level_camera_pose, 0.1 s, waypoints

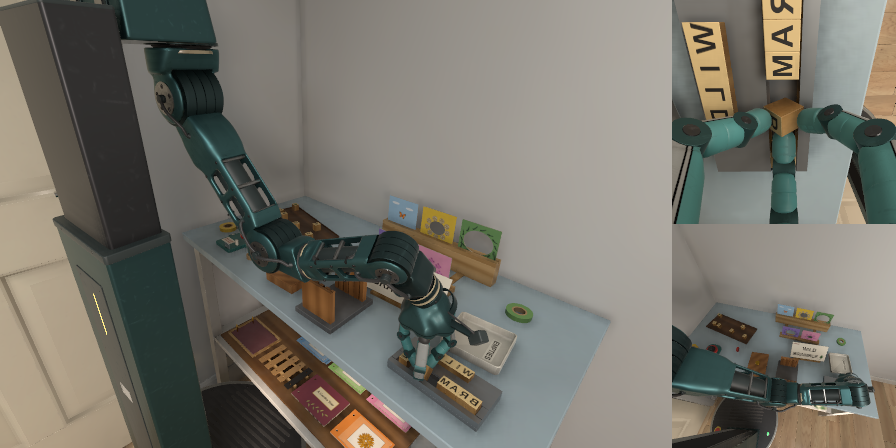R 162 501 480, 0 100 0, -97 0 -23, 15, tips 0 -20 152, 18 10 152, -6 3 151. Camera 538, 1 42 91, 100 -2 0
R540625370500600500403500477015t500500500i500500500m500500500

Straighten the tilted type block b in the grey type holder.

R540626370500600500403500477012t500502499i499499500m500499500
